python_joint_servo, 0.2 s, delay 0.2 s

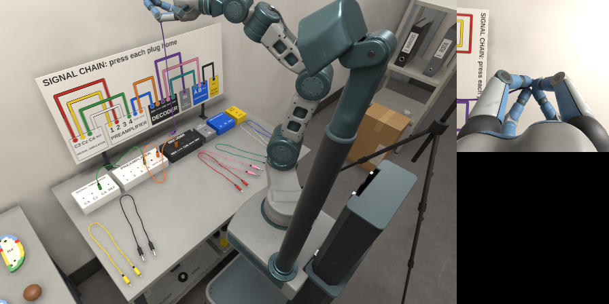R joints 45 -69 -15 79 -3 29 46, 600 87 705, 89 45 -6, 35 -61 71, 8, tips 0 -17 155, 9 0 152, 0 9 152, -17 0 156. Torso joints 589. Base. Camera -173 575 965, 48 -54 -70, -71 -70 6
arm.servo_j([0.789, -1.211, -0.260, 1.384, -0.046, 0.504, 0.803])
arm.gripper.move(0.008)
arm.move_thumb(0.000, -0.017, 0.155)
arm.move_index(0.009, 0.000, 0.152)
arm.move_middle(0.000, 0.009, 0.152)
arm.move_ring(-0.017, 0.000, 0.156)
torso.move(0.589)
base.move(0.000, 0.000, 0.000)

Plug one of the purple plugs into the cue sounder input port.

arm.servo_j([0.894, -1.276, -0.328, 1.410, -0.328, 0.645, 0.933])
arm.gripper.move(0.001)
arm.move_thumb(0.000, -0.003, 0.148)
arm.move_index(-0.005, 0.000, 0.143)
arm.move_middle(0.000, -0.005, 0.143)
arm.move_ring(0.006, 0.000, 0.142)
